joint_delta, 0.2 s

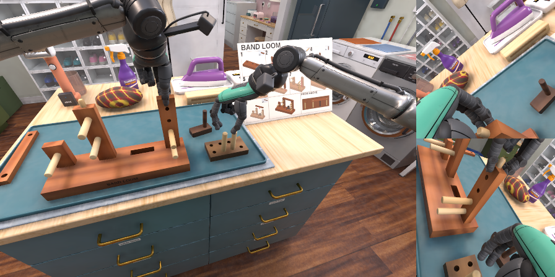R joints 87 45 -72 93 96 -64 -12, 548 -86 116, -6 8 -100, 53 84 4, 30, tips 15 24 124, 23 69 125, 6 69 125, -10 40 66, -21 39 60. L joints 110 31 -86 95 66 -90 74, 569 72 199, 0 -1 -100, -98 -20 0, 14, tips 14 -31 124, 23 -60 125, 6 -60 125, -10 -43 56, -22 -42 51. Torso joints 245. Base. Head -4 33. Camera 143 -6 418, 76 -6 -64, -7 -100 1

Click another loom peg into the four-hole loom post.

R488503497505490514497492t500503500i500496500m500496500r500500499l500500500 L499500499500499501500486t501479493i498513495m500510496r500500500l501501501 B500500500
